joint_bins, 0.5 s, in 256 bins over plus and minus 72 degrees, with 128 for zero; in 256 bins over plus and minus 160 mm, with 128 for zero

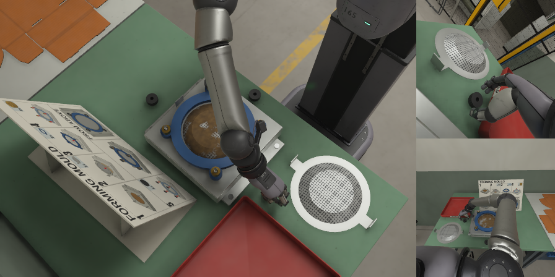R joints 92 18 59 78 -45 -34 -59, 490 80 36, 0 0 -100, -3 100 0, 44, tips 13 11 104, 20 68 106, 6 68 105, -9 35 51. Torso joints 806. Base. Camera 768 176 991, -27 -29 -92, -68 74 -3

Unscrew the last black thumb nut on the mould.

152 158 124 160 128 120 131 143 128 128 128 128 128 128 128 128 128 128 127 131 128 128 128 128
